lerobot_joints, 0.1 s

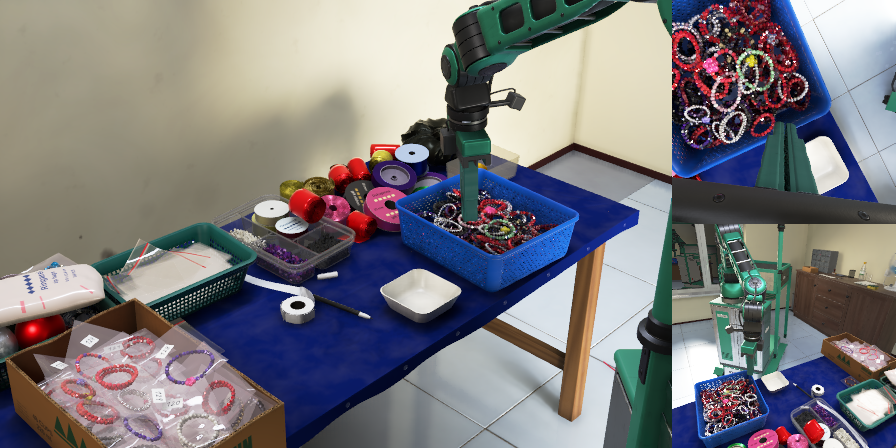R joints -28 55 15 76 24 49 102, 858 324 689, -1 -7 -100, -99 -12 2, 2. Camera -621 516 1509, 87 2 -49, 2 -100 -1
{"j1.pos": -27.9, "j2.pos": 54.9, "j3.pos": 15.1, "j4.pos": 76.1, "j5.pos": 24.5, "j6.pos": 49.4, "j7.pos": 101.6, "grip.pos": 2}

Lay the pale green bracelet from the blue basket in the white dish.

{"j1.pos": -27.4, "j2.pos": 54.7, "j3.pos": 15.5, "j4.pos": 76.7, "j5.pos": 24.2, "j6.pos": 48.8, "j7.pos": 101.7, "grip.pos": 0}
